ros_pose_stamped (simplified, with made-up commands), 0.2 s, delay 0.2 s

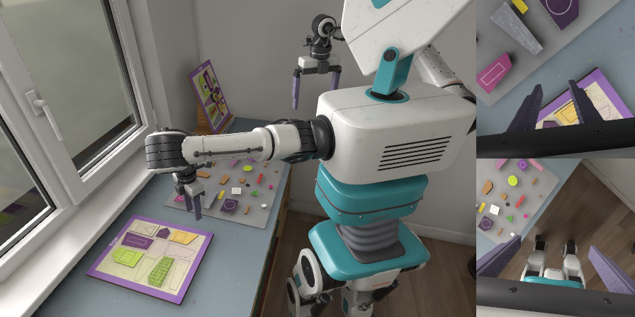R 370 40 1151, 0 0 -100, 0 -100 0, 128. L 252 529 823, 0 0 -100, -87 -49 0, 50. Base. Camera -491 485 1590, 80 -14 -59, -21 -98 -4
right_pose: {position: {x: 0.3702, y: 0.0401, z: 1.1513}, orientation: {x: -1.000, y: 0.001, z: -0.001, w: 0.001}}
right_gripper: {position: 0.1280}
left_pose: {position: {x: 0.2518, y: 0.5290, z: 0.8232}, orientation: {x: 0.863, y: -0.505, z: -0.001, w: 0.000}}
left_gripper: {position: 0.0497}
base: {forward: 0.0000, left: 0.0000, turn_left: 0.000}

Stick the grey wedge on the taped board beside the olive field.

right_pose: {position: {x: 0.3704, y: 0.0402, z: 1.1512}, orientation: {x: -1.000, y: 0.001, z: 0.000, w: 0.001}}
left_pose: {position: {x: 0.3271, y: 0.4781, z: 0.8162}, orientation: {x: 0.946, y: -0.325, z: 0.001, w: -0.001}}
base: {forward: 0.0000, left: -0.0001, turn_left: 0.000}
